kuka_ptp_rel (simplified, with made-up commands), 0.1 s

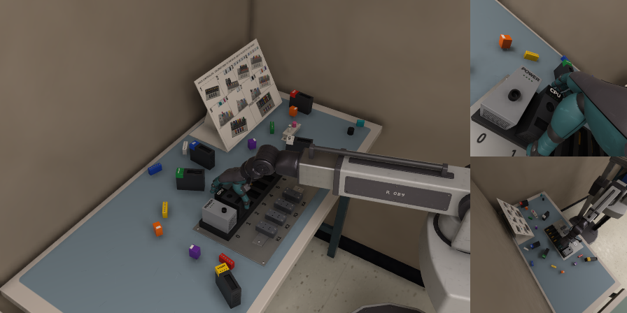R joints 6 84 79 -7 -48 17, 713 -72 79, 0 4 -100, 95 -32 -1, 93, tips 13 -15 119, 22 112 114, 4 108 121, -12 105 119, -28 103 97. Torso joints 698. Base. Camera 459 930 1142, 18 -74 -65, -97 -24 1

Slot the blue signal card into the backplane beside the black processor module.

SET_index({index_x -1.0, index_y -1.7, index_z 0.4})
